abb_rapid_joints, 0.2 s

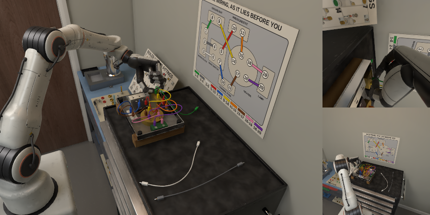R joints -45 36 82 -92 94 22, 631 249 84, -1 -80 -60, 100 -1 0, 0, tips 25 53 154, 26 78 157, 9 64 90, -15 60 80, -31 59 73. Torso joints 527. Base. Camera 238 -651 740, 34 72 -60, 91 -42 0
MoveAbsJ [-45.1,36.2,81.8,-91.5,94.0,22.1], vmax, fine, tool0;
g_MoveTo 0.0;
Set_thumb [25.2,52.5,154.3];
Set_index [26.2,78.4,157.0];
Set_middle [9.1,63.7,89.8];
Set_ring [-14.7,60.2,79.8];
Set_little [-31.5,58.9,72.8];
Set_torso [527.2];
Set_base [0.0,0.0,0.0];

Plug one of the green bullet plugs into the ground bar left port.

MoveAbsJ [-45.3,36.5,81.7,-91.5,94.2,22.1], vmax, fine, tool0;
Set_thumb [26.1,58.5,151.3];
Set_index [27.2,72.4,154.0];
Set_middle [9.1,63.7,88.8];
Set_ring [-15.0,60.5,79.3];
Set_little [-30.8,58.9,72.9];
